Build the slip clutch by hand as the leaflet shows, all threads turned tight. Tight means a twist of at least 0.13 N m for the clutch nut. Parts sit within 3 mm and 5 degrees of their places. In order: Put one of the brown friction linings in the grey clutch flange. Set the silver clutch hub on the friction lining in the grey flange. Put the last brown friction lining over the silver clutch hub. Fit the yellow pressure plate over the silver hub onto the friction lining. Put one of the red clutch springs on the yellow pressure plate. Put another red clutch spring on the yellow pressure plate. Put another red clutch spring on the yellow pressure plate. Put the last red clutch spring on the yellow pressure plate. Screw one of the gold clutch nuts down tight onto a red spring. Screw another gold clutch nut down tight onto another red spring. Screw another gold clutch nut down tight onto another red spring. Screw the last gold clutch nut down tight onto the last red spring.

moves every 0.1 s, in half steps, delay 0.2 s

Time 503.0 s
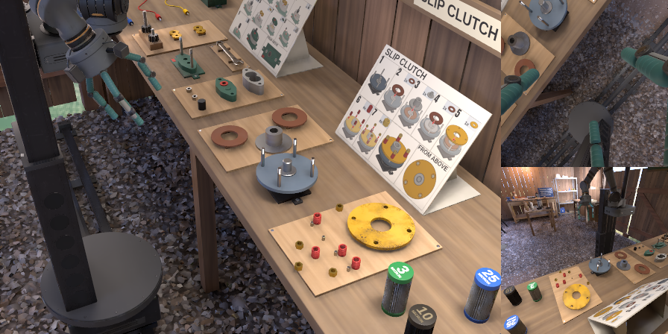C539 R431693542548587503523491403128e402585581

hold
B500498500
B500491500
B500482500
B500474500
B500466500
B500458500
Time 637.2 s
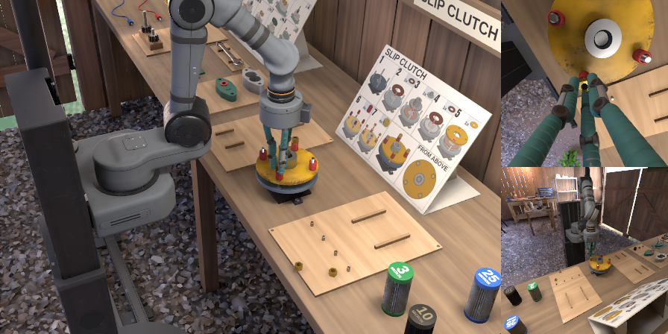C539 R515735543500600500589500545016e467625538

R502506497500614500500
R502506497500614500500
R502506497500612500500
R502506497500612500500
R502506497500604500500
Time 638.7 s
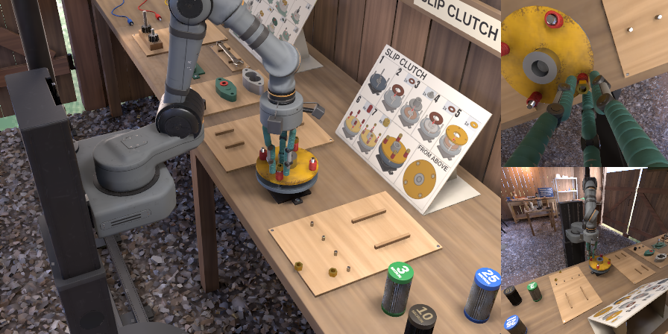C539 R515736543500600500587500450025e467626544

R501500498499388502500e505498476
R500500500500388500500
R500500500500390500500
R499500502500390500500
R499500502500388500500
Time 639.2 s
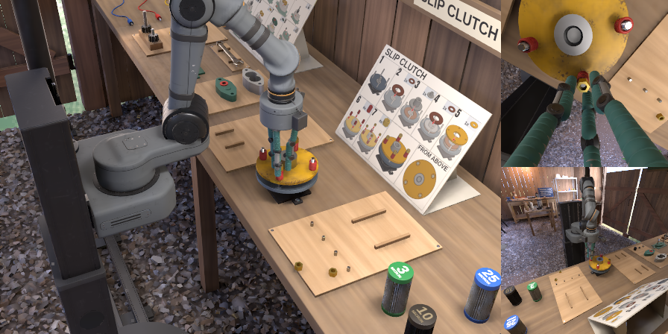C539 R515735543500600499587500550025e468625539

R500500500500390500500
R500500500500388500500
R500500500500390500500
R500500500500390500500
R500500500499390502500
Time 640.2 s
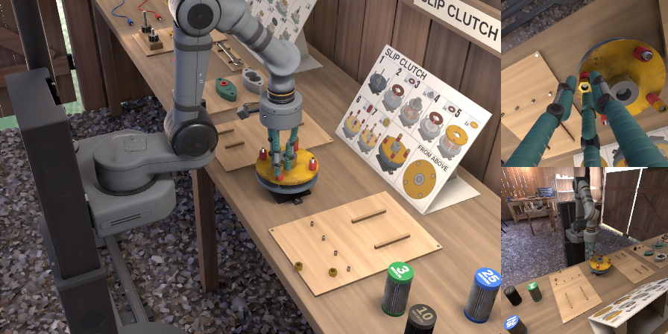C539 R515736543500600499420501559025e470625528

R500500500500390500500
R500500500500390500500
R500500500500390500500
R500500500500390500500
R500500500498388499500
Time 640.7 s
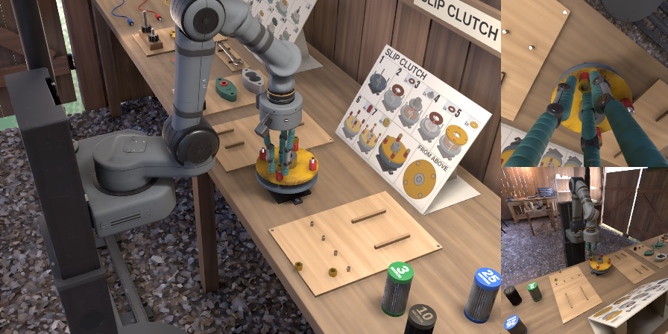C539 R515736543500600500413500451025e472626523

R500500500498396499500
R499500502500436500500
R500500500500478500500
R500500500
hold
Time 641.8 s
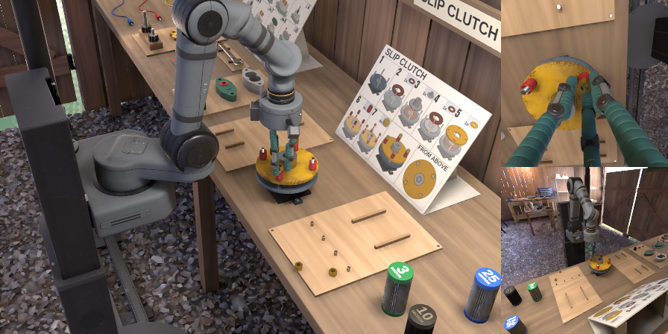C539 R515736543500600500434500425018e473626521

R500500500500608500500
R500500500502610501500
R501500498502610501500
R501500498500610500500
R501500498500612500500
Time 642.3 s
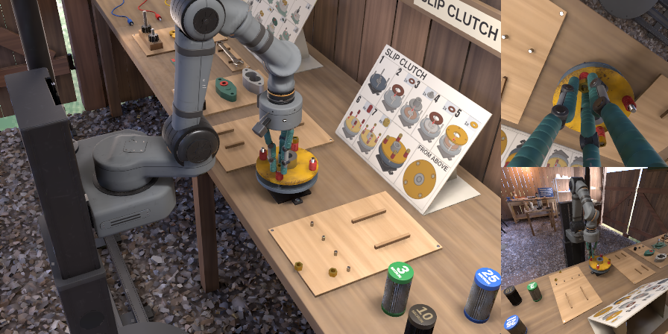C539 R515736543500600500400500507016e472626525

R501500498502612501500
R501500498502610501500
R501498498500610500500
R501498498500612500500
R501498498500610500500
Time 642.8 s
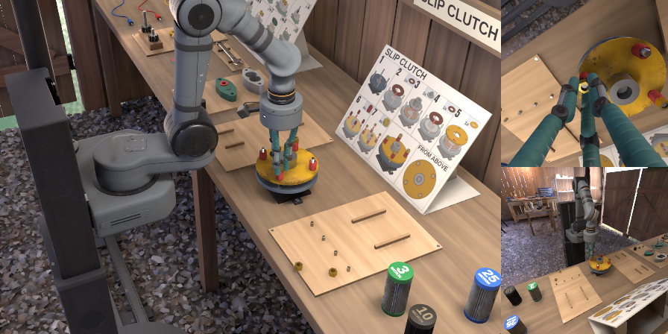C539 R515736543500600500457500590016e470625530

R501498498500610500500
R501498498500610500500
R501498498500610500500
R501498498500612500500
R501498498501610498500
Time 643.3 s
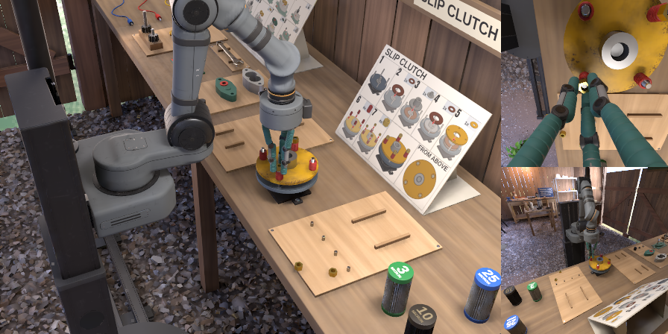C539 R515736543499600500556500583016e469625536

R501498498501610498500
R502498497500612500500
R502498497500610500500
R502498497500610500500
R502498497500612500500
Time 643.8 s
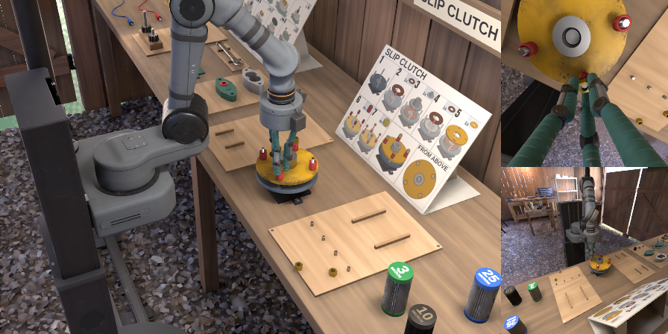C539 R515736543500600500600500494016e468626541

R502498497500612500500
R502498497500604500500
R502498497498564499500
R502498497498524499500
hold
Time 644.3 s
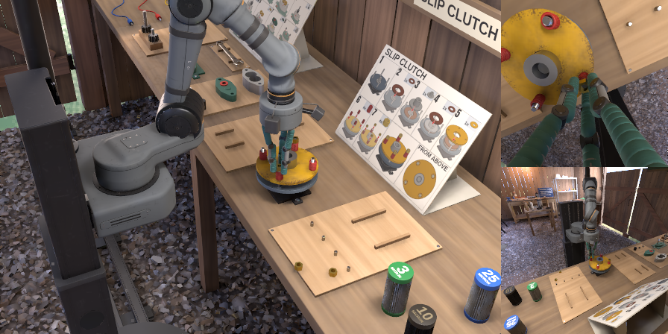C539 R515736543500600500557500418016e467626545

hold
R502498497500474500510
R502498497500446500508
R502498497498418499500
R499500502498398499500
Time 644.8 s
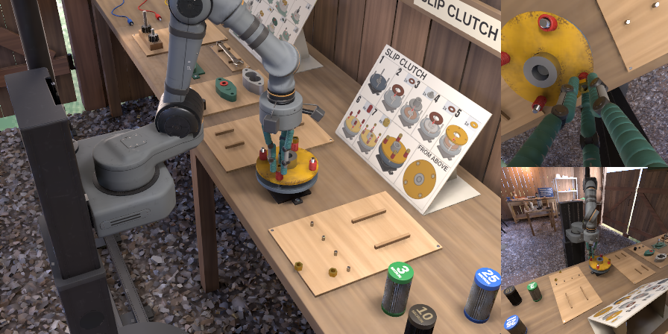C539 R515736543500600500575500433024e467626544

R498500503500390500500
R500500500500388500500
R500500500500388500500
R500500500500390500500
R500500500498390499500
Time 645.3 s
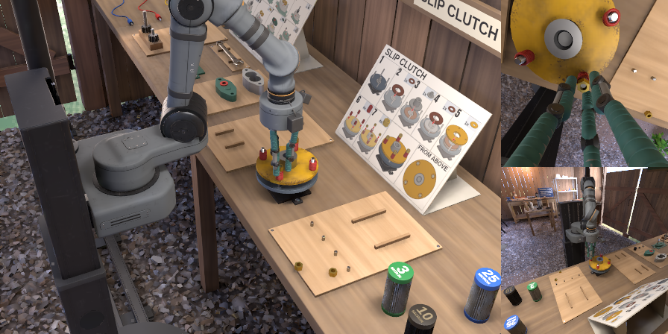C539 R515736543500600500598500520024e468626541

R500500500498390499500
R500500500499388502500
R500500500499390502500
R500500500500390500500
R497500500500388500500
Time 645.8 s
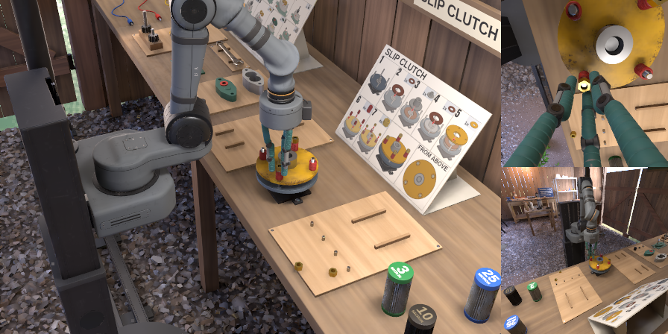C539 R515736543500600499522501598024e469625536

R498500499500388500500
R500500500500390500500
R502500501500390500500
R502500501500390500500
R500500500499390502500
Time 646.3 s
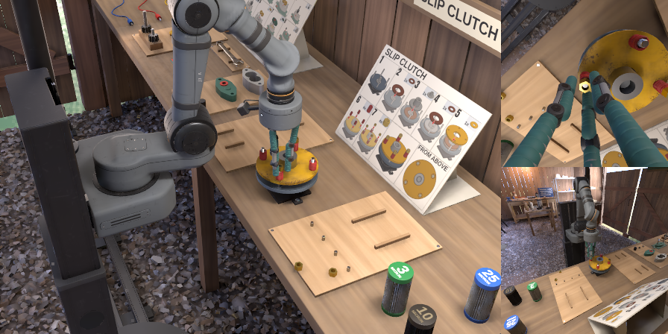C539 R515736543501600500433501575024e470625530

R498500499499388502500
R500500500500390500500
R500500500500390500500
R500500500500390500500
R500500500500388500500
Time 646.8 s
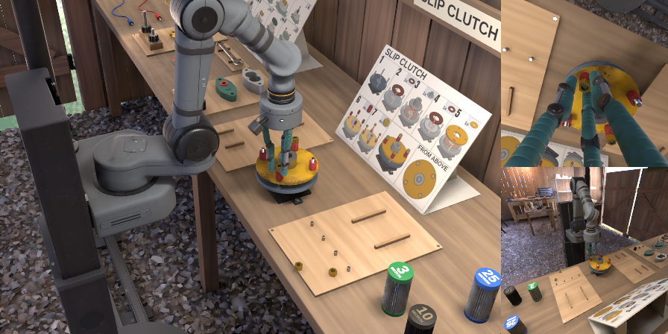C539 R515736543500600499404500471024e472626525

R500500500500388500500
R500500500500398500500
R500500500500436500500
R500500500500476500500
hold
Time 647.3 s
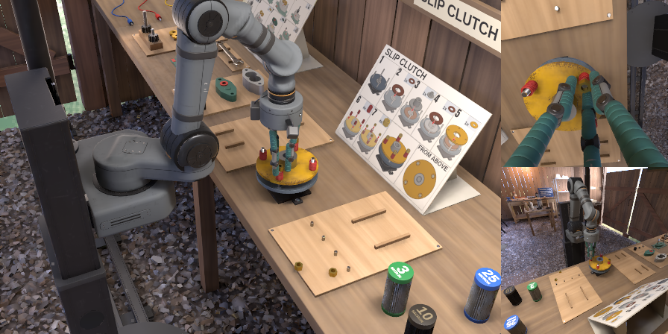C539 R515736543500600500455500411024e473626521

hold
R500500500500526500488
R500500500500554500500
R499500502500580500500
R500500500500600500500
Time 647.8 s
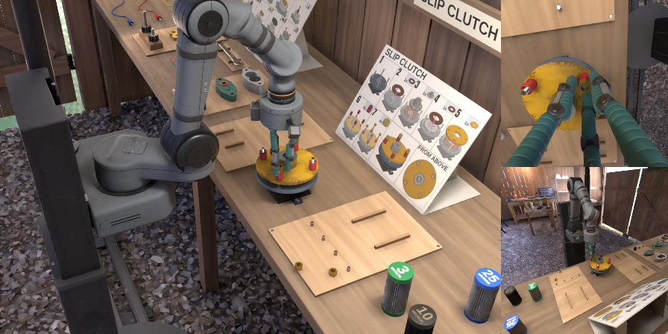C539 R515736543500600500434500425019e473626522

R500500500500608500500
R500500500500610500500
R501500498503612500495
R501500498503612500500
R501498498500610500500
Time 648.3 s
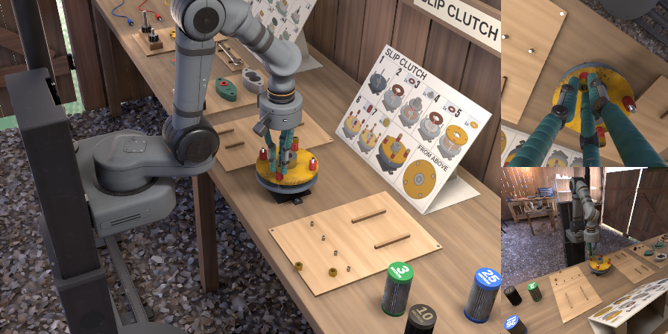C539 R515736543500600500402500518017e471626525

R501498498500612500500
R501498498500612500500
R501498498500610500500
R501498498500610500500
R501498498501612498500
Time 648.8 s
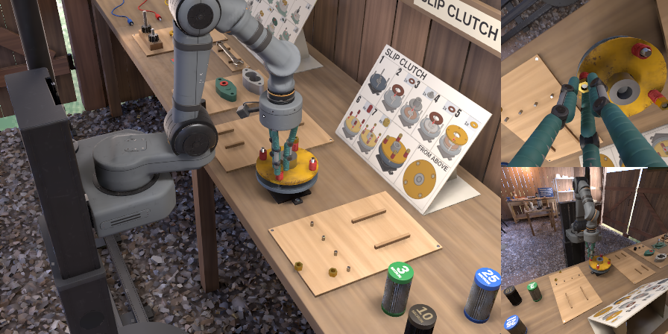C539 R515736543500600500456500590016e470625531

R501498498501610498500
R501498498500610500500
R501498498500610500500
R501498498501610498500
R501498498501612498500
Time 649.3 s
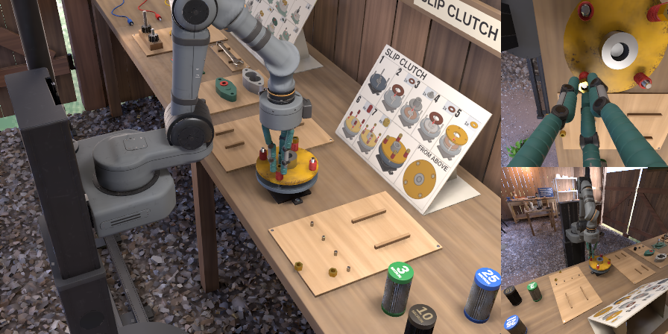C539 R515736543500600500564500577016e469625536

R502498497500612500500
R502498497500612500500
R502498497500610500500
R502498497501610498500
R502498497501610498500
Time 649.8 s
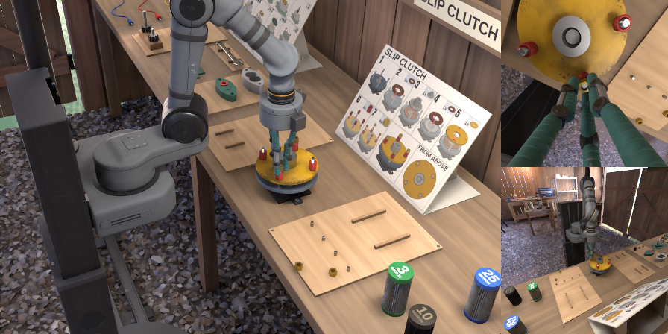C539 R515736543499600500599501483016e468626542

R502498497500612500500
R502498497500602500500
R502498497500564500500
R502496497498524499500
hold
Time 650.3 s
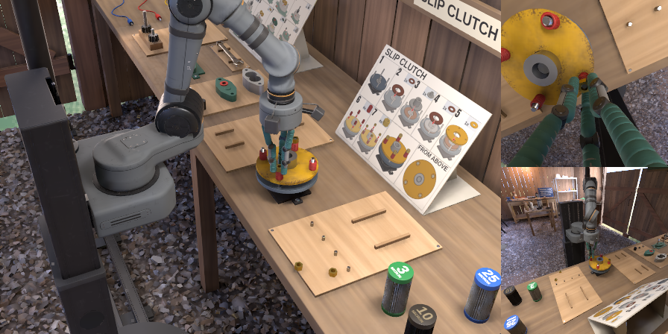C539 R515736543500600500557500418016e467626545

hold
R502498497500474500510
R502498497500446500508
R501498498498418499500
R499500502498398499500
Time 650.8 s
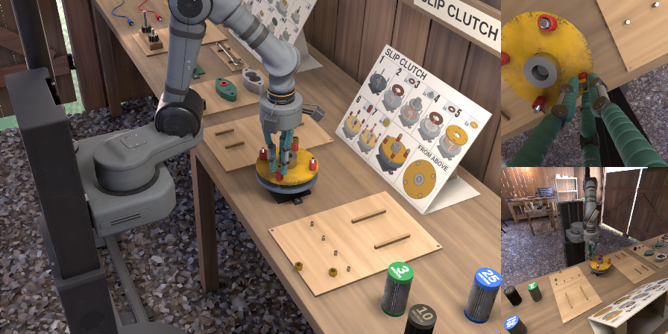C539 R515736543500600500575500434025e468626545

R499500502500390500500
R500500500500390500500
R500500500500388500500e504498475
R500500500500388500500
R500500500500388500500
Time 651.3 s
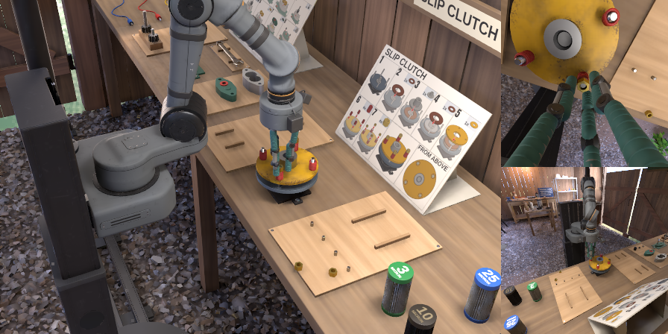C539 R515736543500600500598500520024e468625540

R500500500500388500500
R499500502500390500500
R500500500500390500500
R500500500500390500500
R500500500500390500500
